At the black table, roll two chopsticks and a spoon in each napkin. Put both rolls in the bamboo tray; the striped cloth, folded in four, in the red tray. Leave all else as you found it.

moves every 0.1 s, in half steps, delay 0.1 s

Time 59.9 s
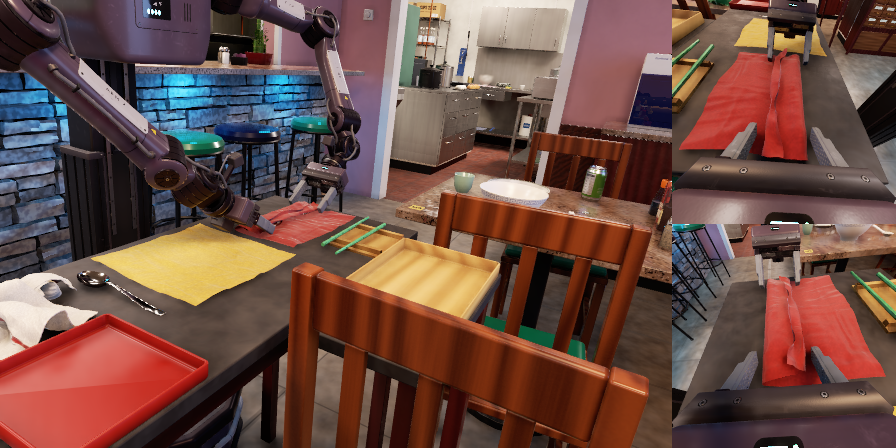C519 R465589503542557570586499449076e398496415 L489589543458557429414500551076e487481622

R496504500 L497506501
hold
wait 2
R496506500499500502460 L497506501502500501460
R496504500499500502460 L497506501502500501460
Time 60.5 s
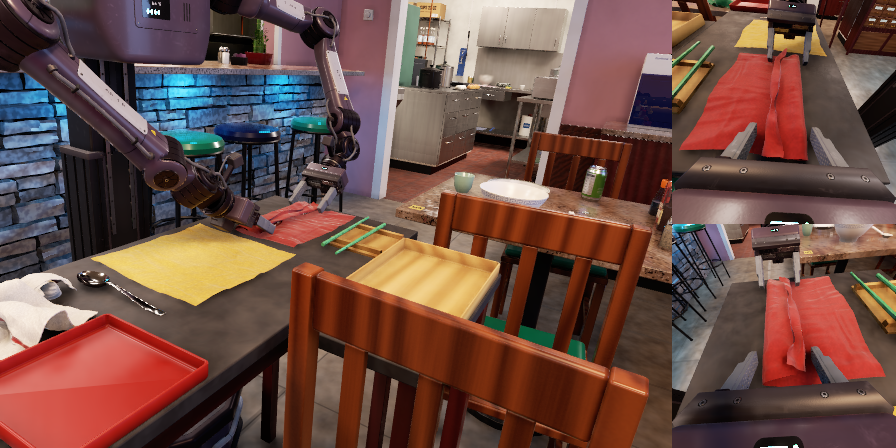C519 R465589503543557571586499449076e398496415 L489590543458557429414501551076e487481621

R496504500499500502460 L497504501503500499460
R496504498499500502460
R496504500499500502490
R496504500499498502490 L500504500502500501460
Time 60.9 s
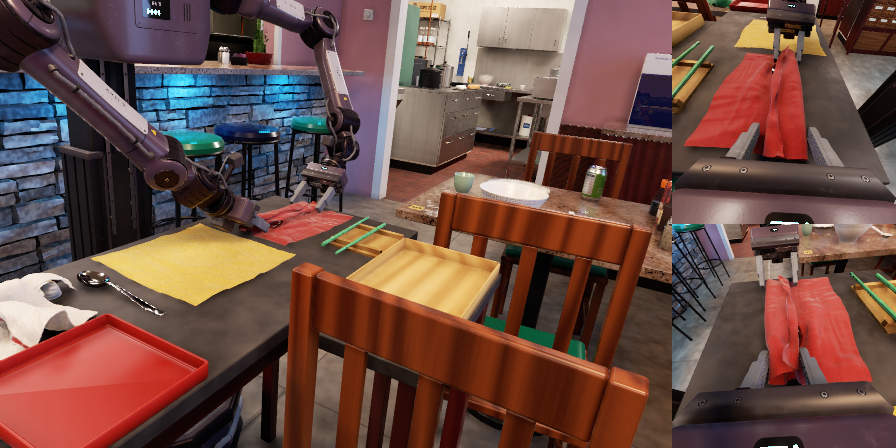C519 R465589503543557570586499449036e398496415 L489590543459557429414501551061e487481622

R496506500501498503490 L500504500502500501490
R496506500501500503490 L496504503502498501490
R494504499499500502490 L494506504504498502490
R495504497497500501490 L496506503504500500490
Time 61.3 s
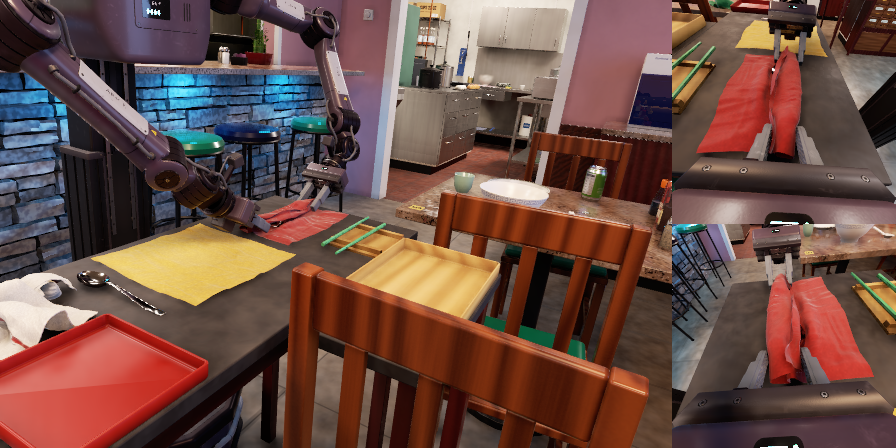C519 R465589503542557571586499449043e398496415 L489589543459556428414501550041e487481622

R496506500499500502490 L500504500503500499460
R496506500501500503490 L500504500502500501460
R496504498499500502490 L496506503502500501490
R497504496499502502490 L496506504503500499490
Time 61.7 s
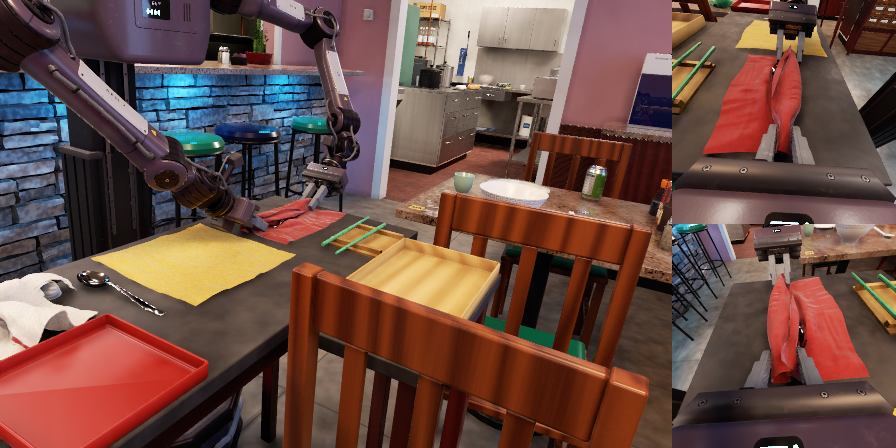C519 R465589503542556571586499450037e398496415 L489589543459556429414501551024e487481621

R497506496499502502490 L496506503504500500490
R496506498499500502490 L496506503504500502490
R496504500499500502490
R496506500499500502490 L496504503503500499491
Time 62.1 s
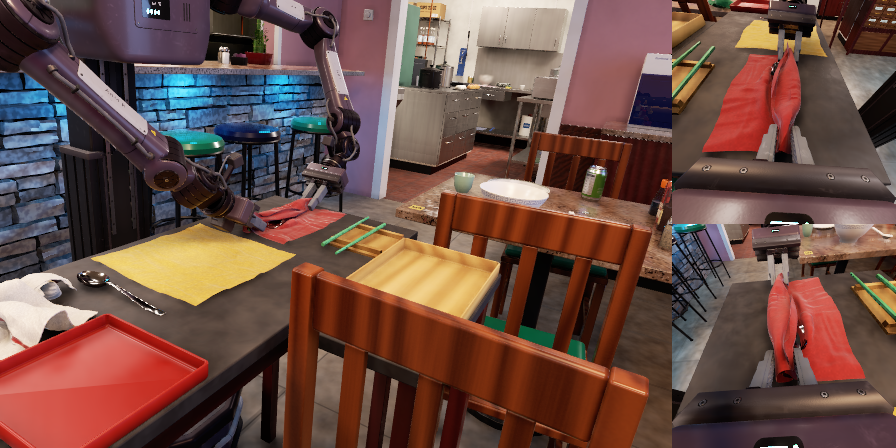C519 R465589503542556571586499449027e398496415 L489589543459556429414501551016e487481621

L496504504503500499492
R494504499499500502490 L496506503502500501492
R494504499498500504491 L496506503502500501492
R493506501498500504491
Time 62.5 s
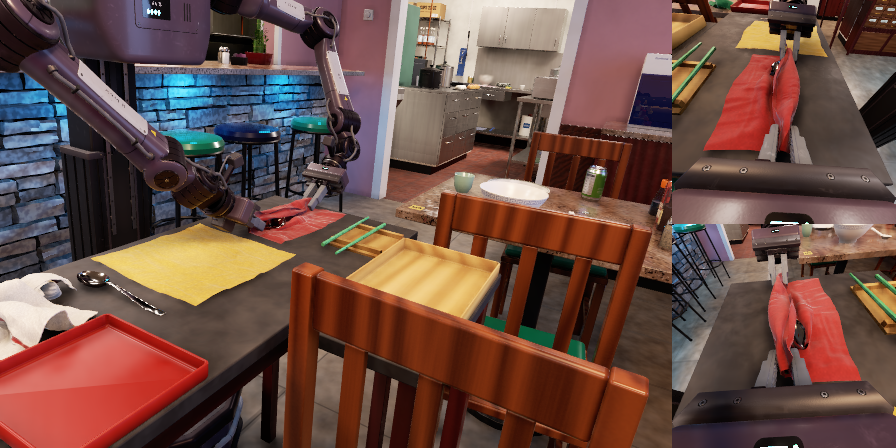C519 R466589503543557571586499449018e398496415 L489589542459556428414501551015e487481621

R490506502499498502491 L493504505504500500500
R490506502
L493506505
R481506506500498504492
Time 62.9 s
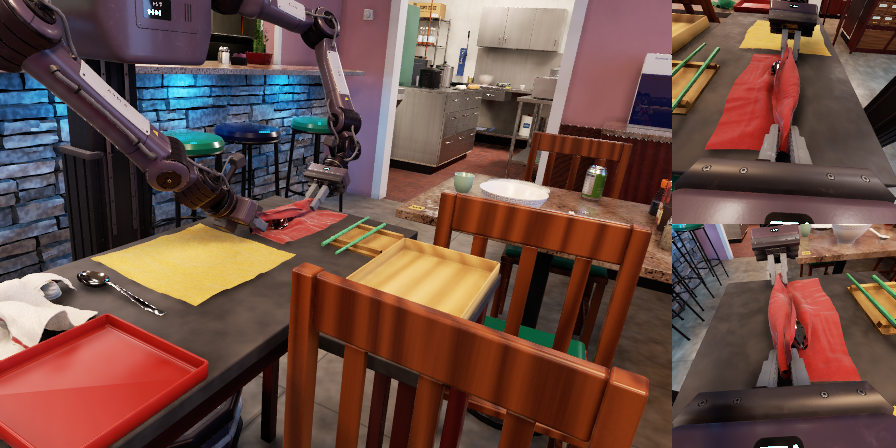C519 R467589502543557570586498449016e398496415 L491589542460557428414502550015e487481622

R481506506500500504492
R483506507500500504492
R484506505
L485508508
R484508505
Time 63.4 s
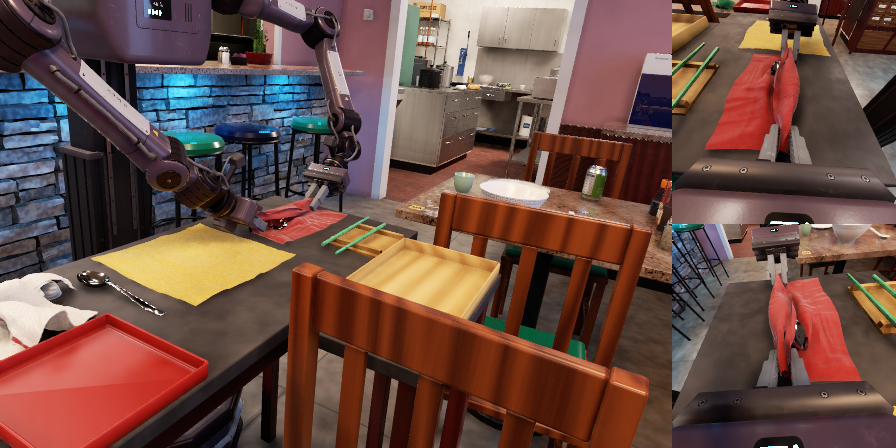C519 R467589502543557570586498449015e398496415 L491589542460557428414503550015e487481622

hold
hold
hold
hold
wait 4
